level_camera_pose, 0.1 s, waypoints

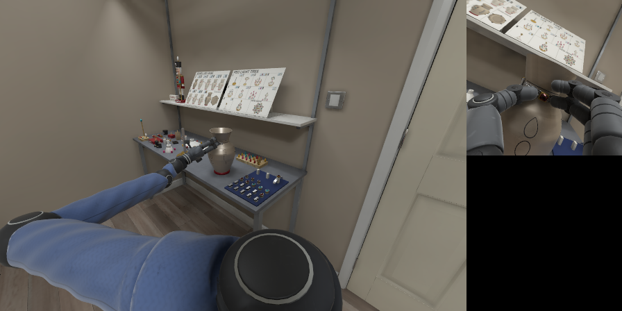R -110 317 975, 66 -28 70, 59 -38 -71, 21, tips 0 -23 158, 15 20 160, -15 21 160. Base. Head -72 22. Camera 1285, 0 38 92, 100 0 0
R472579494566472570559462429021t500500500i500500500m500500500 B500500500 E500500

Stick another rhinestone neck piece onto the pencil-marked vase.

R473579495567472569558463428021 E505501
